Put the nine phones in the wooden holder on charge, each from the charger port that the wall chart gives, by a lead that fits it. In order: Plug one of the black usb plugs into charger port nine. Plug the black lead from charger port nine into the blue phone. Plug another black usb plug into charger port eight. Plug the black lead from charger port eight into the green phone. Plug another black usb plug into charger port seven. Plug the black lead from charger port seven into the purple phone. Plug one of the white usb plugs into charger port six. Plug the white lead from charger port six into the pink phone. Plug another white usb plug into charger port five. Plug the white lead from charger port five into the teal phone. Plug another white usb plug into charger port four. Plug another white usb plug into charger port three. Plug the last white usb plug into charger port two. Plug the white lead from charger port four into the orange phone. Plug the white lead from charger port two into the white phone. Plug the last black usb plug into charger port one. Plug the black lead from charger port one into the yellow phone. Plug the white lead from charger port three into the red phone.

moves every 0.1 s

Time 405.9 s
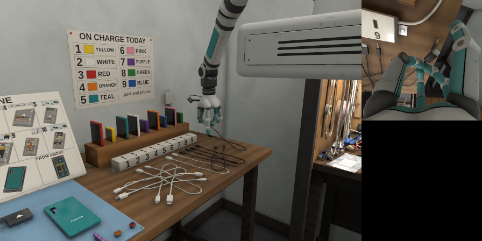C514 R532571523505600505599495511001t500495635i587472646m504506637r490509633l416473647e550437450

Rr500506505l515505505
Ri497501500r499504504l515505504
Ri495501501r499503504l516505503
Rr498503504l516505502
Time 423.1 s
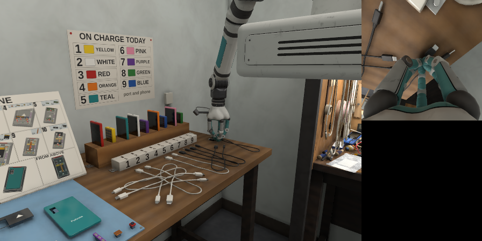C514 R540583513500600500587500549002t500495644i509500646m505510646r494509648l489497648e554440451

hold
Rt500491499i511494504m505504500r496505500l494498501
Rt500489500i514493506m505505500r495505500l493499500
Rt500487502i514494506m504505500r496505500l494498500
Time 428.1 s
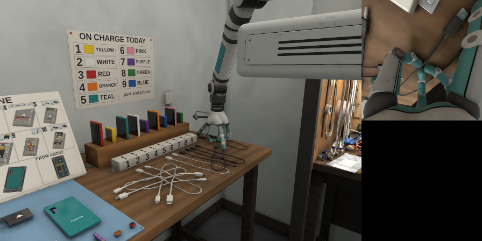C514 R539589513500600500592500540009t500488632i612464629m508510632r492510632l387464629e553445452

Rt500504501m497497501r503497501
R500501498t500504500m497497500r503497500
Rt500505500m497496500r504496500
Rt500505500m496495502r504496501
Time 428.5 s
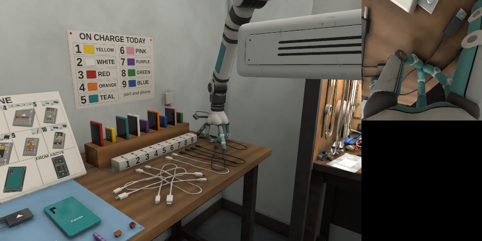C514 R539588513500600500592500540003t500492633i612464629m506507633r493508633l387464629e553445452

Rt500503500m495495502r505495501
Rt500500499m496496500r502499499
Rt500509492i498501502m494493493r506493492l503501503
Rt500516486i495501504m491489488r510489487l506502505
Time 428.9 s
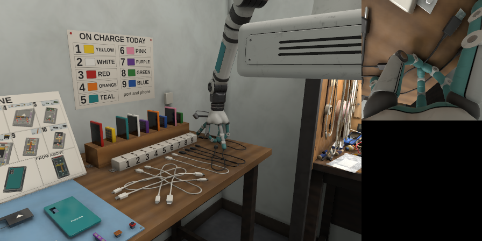C514 R539588513500600500592500540000t500491634i612464629m504505635r493506635l387464629e553445452

Rt500520482i494502505m489486484r512486484
Rt500519483i494502505m489486485l506502505
Ri494502505l506502505
Ri494502505m489486486
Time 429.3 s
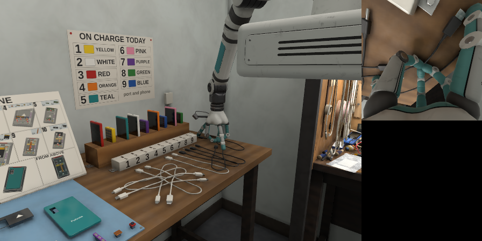C514 R539588513500600500592500540000t500493634i607466634m504505634r494506634l390465632e553445452

Ri494502505
Ri494502504l506502505
Ri494502504
Ri494502504
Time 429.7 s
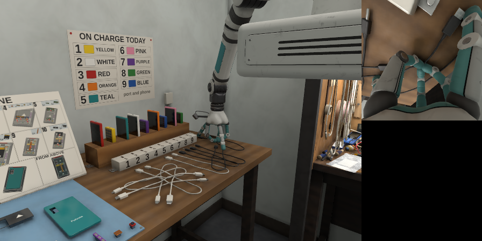C514 R539588513500600500592500540000t500493634i605466636m504505634r494506634l391465632e553445452

Ri494502504
R501498498
R501491498i494502504
R501487498i494502504l506502505
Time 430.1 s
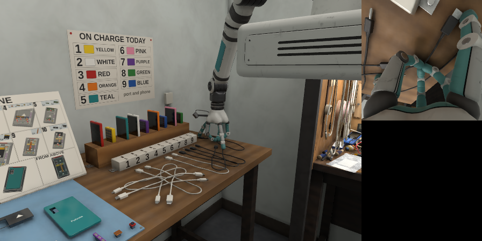C514 R539586513500600500592500540000t500493634i600468639m504505634r494506634l395466636e553443452

R501487499i493502504l506502505
R500492499i493502504l507502504
R500496499i493502504l505501503
Ri494502503
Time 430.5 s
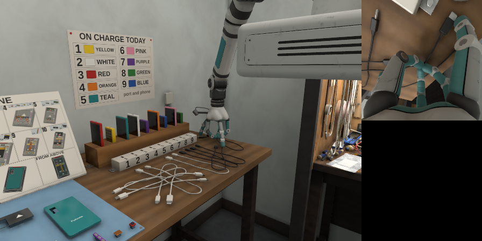C514 R539583513500600500592500540000t500493634i593470643m504505634r494506634l402468641e553440451

Ri495501503l505501503
hold
hold
hold
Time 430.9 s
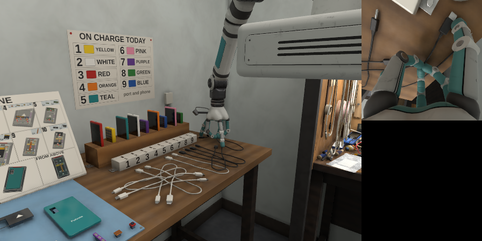C514 R539583513500600500592500540000t500493634i590471645m504505634r494506634l406469643e553440451

Rt500516486i498501501m491488488r510489488
R506499495t500512490i497501501m493491491r508492491l502501501
R517497486t500510492m494493493r507493493
R526497478
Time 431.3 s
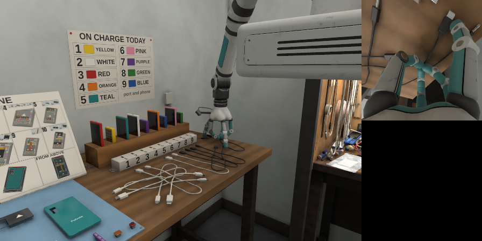C514 R543583509500600500592500540000t500493634i587471646m504505635r494506634l408470644e555438451

R529498475i501500500
R525503479l501500500
R516510487t500511491m493492492
R507513493r508492492
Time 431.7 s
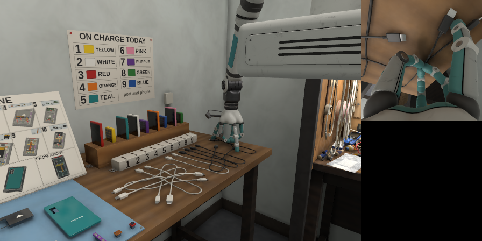C514 R552586502500600500592500540000t500493634i590471645m504506635r494506634l409470644e560434451

R502507497t500511490l502501501
R501503498t500512490i499500500m493490491r508491491
Rt500514487m492489489r509490489
Rt500515486m491488488r510489488
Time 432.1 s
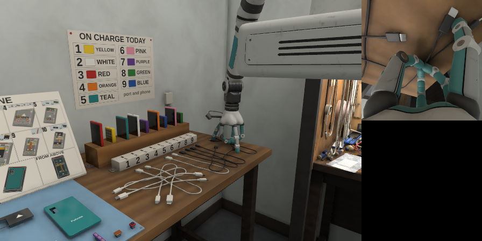C514 R552586502499600500592501540000t500493634i590470644m504505635r494506634l409470644e560435451

Rt500517484m490487486r511488486l502501501
Rt500518483m489486485r512487485
hold
hold
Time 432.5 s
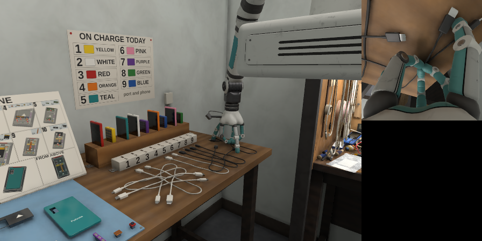C514 R552586502499600500592501540000t500494634i591470644m504506634r494506634l409470644e560435451

R500499499500500500500
hold
hold
hold
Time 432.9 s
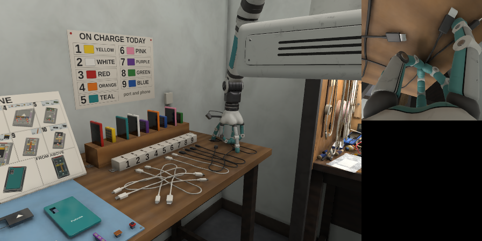C514 R552586502499600500592501540000t500494634i590471644m504506634r494506634l409470644e561435451

hold
R500499499500500500500
hold
hold
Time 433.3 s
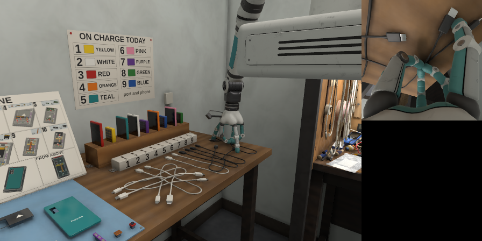C514 R552586502499600499592501540000t500494634i590471644m504506634r494506634l409471644e561435451

hold
hold
Rt500512487i504499498m492490489r509491489l496499498
Rt500500494i514496492m500501496r502500495l492497496
Rt500490498i515495491m506509500r496508499l484495490
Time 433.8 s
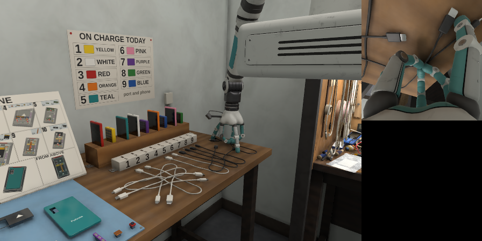C514 R552586502499600499592501540001t500492632i597469641m505506633r494507632l404469642e561435451

Rt500488499i513496492m507510500r495509499l482494487
Rt500489501i512496490m507510500r495509501l485495489
Rt500495501m503504500r498504501
Rt500499500
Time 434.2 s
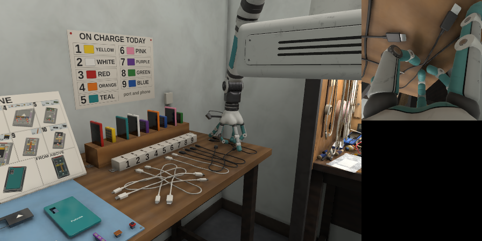C514 R552586502499600499592501540022t500481632i609465633m511515633r489515633l388463630e561435451

Rt500501500i502499498m499499500
Rl499500499
hold
Ri504499496
hold
R501498499l498499498
R501488499501500499500
R501475499
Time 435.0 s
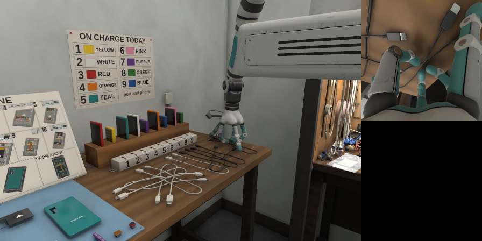C514 R552584502499600500592501540020t500482632i608465633m511514633r489515633l388464630e561433451

R500463498l499500499
R500459498
R500471499
R500488499
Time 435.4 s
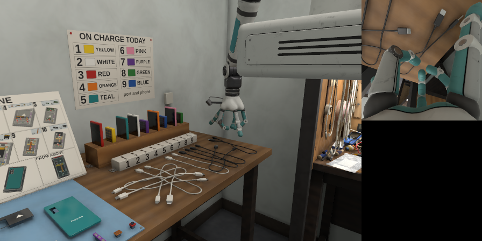C514 R552570502500600501592500540020t500482632i608465633m511514633r489515633l388464630e561421446

Rl498499498
hold
Rl498499498
hold
hold
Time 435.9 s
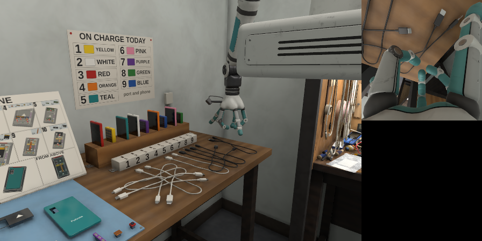C514 R552569502500600500592500540020t500482632i608465633m511514633r489515633l387463629e561421446

R495483504501497499500
R487468510503495499500
R475474518504492498500
R468493523504491498500
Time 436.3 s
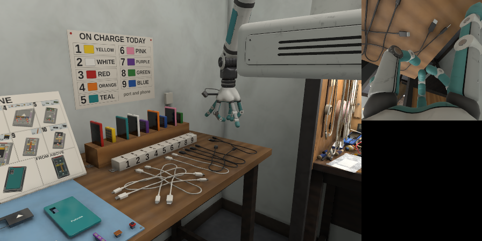C514 R547561506501600504589497546020t500482632i608465634m511514633r489515633l387463629e558417444

R474512519503493499500
R486521510501496499500
R496516503
hold
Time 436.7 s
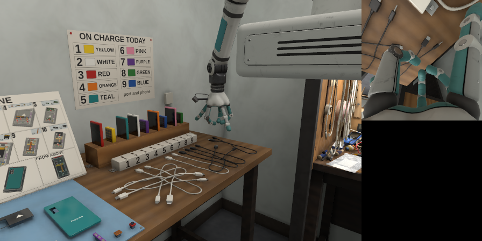C514 R539567512503600506585494552020t500482632i608465634m511514633r489515633l387463629e553425446

hold
hold
hold
hold
hold
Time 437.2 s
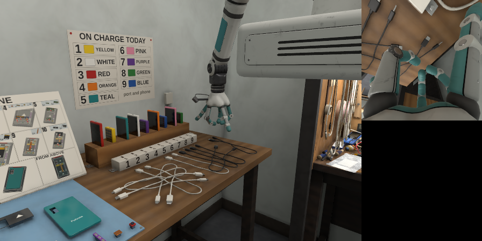C514 R539567512503600506585494552020t500482632i608465634m511514633r489515633l387463629e553425446

R501510499501498500500
R500521499501496500500
R500526498500495500500
R500525499500496500500
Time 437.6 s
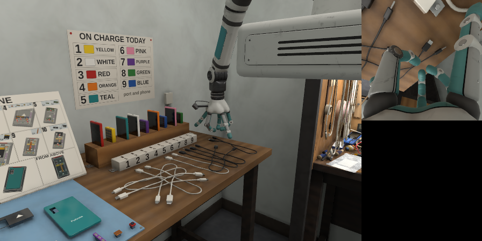C514 R539576512503600506582494557020t500482632i608465634m511514633r489515633l387463629e553430448

R501525499500497501500
R501524499
R501520499
R500516499
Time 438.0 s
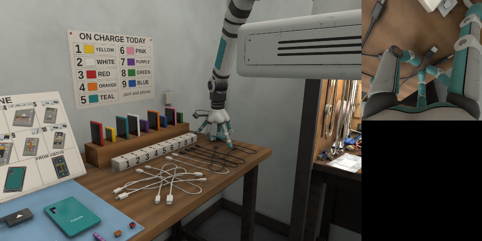C514 R539586512502600506581495558020t500482632i608465634m511514633r489515633l387463629e553439451

R500512499
R500508499
Rl499500499
Rl499500499
Ri504498496
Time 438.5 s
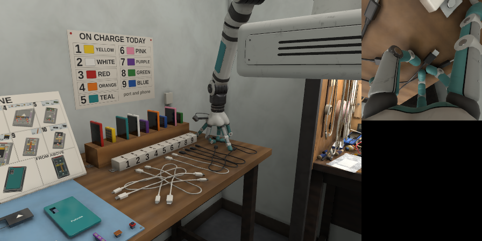C514 R539588512501600506581495558020t500482632i608465633m511514633r489515633l386463628e552442452

Ri505498495
Rt500501501m499499500r501498500l502501502
Rt500504501m497496500r503496500
Ri504499496r503496500
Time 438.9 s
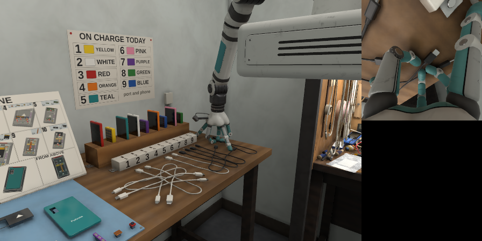C514 R539588512502600506581495558015t500485632i609465633m509513633r491513633l386463628e552442452

Rt500504501m497496500r503496500l501500501
Rt500505501m497496500r503495500
Rt500505500m497496500r503495500
Rt500505500m497496500r503495500
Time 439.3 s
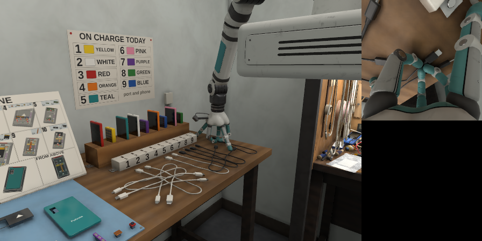C514 R539588512502600506581495558005t500490633i609465633m507508633r493508633l386463628e552442452

Rt500505500m496495500r504495500
Rt500505500m495495501r505495501
Rt500503500m495495501r504497501
Rt500500499m495494499r502500498
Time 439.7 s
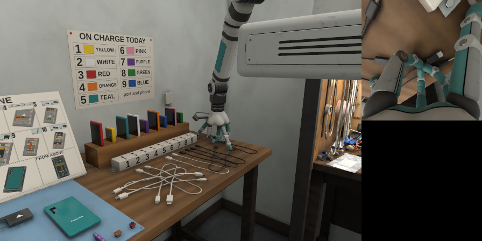C514 R539588513502600507581495558000t500491635i609465633m505505636r494505635l387463629e552442451

Rt500503498m496496498r503499498
Rt500509492i503499497m494493493r507494493l502501502
R500504496t500515487i500499500m491489488r511488489l505502504
Rt500519482i497501503m489486484r514485484l507503507
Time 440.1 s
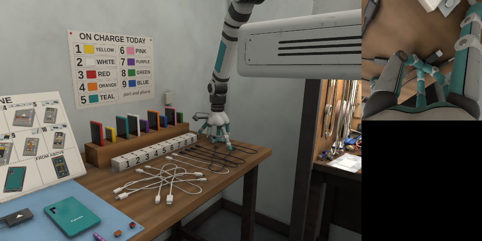C514 R539588513502600507581495558000t500492634i608465634m504505635r494504634l387464629e552442451

Ri495501504r513486485l506502505
Rt500518483i494502505
Ri493502505l506501505
hold
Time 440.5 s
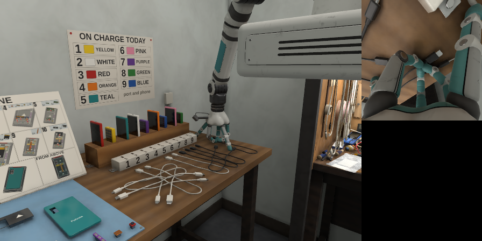C514 R539588512501600506581495558000t500492634i607466634m504505635r494504634l388464630e552442451

R501502497i493502505
R501497497
R501489498
R500477499501500499500i493502504l506502505
